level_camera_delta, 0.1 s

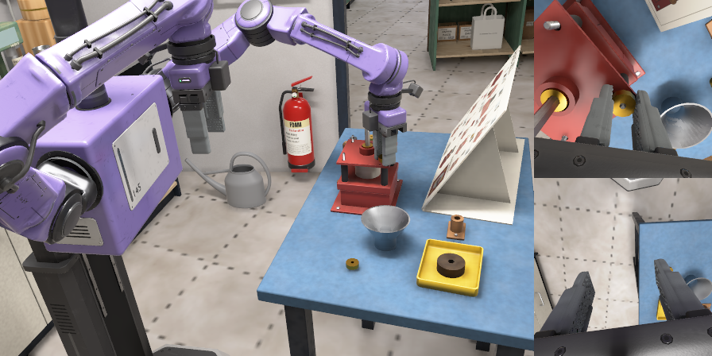R -131 342 750, 0 100 0, 22 0 98, 66. L 200 570 1039, 0 100 0, 35 0 -94, 24. Base. Camera 710, -6 50 87, 99 11 0

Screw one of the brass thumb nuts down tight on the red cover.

R499500500500500500500 L498500500500569500476
